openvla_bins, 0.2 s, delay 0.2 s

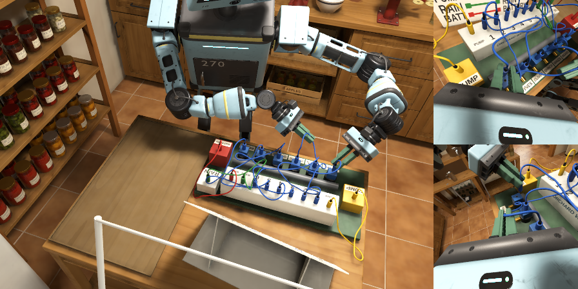R 328 -21 1231, 75 66 0, -54 62 -57, 3. L 402 65 1169, -70 67 24, -44 -67 60, 13. Base. Camera 1023, 1 -68 -73

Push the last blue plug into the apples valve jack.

128 128 128 128 128 128 0 129 129 133 128 128 128 0 128 128 128
